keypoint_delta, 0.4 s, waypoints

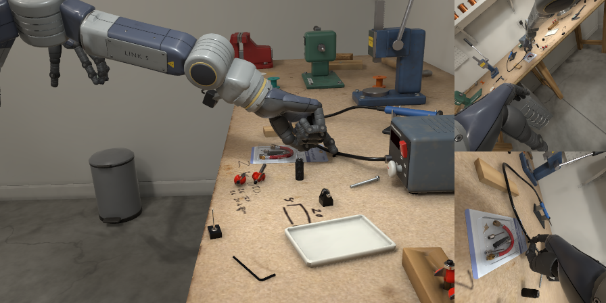R 123 283 700, 33 88 -34, 84 -11 53, 0, tips 33 78 95, 29 110 121, 5 40 64, -10 37 58, -22 37 55. L -355 174 997, 4 100 -8, -95 6 31, 96, tips 15 12 123, 21 -106 124, 4 -106 125, -13 -107 122, -28 -104 102. Camera 298, -2 35 94, 100 7 0

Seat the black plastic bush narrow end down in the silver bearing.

R501501500500501500500501500t500501500m500500500r500500500l500500500 L500500500500500500500500500
